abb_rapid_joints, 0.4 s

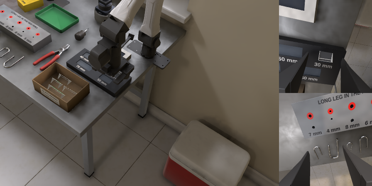R joints 0 23 76 80 90 1, 395 -295 900, 1 1 -100, 1 100 1, 75. L joints 1 0 123 60 90 1, 260 296 822, -5 0 -100, 0 100 0, 74. Camera 909 746 1685, -55 -30 -78, -58 81 11
T_ROB_R: MoveAbsJ [0.5,23.2,76.5,79.5,89.6,0.9], vmax, fine, tool0;
T_ROB_R: g_MoveTo 75.0;
T_ROB_L: MoveAbsJ [1.2,0.0,123.5,59.7,90.2,1.1], vmax, fine, tool0;
T_ROB_L: g_MoveTo 74.1;

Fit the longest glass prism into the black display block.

T_ROB_L: MoveAbsJ [4.7,0.8,112.2,66.5,90.4,4.4], vmax, fine, tool0;
T_ROB_L: g_MoveTo 74.7;
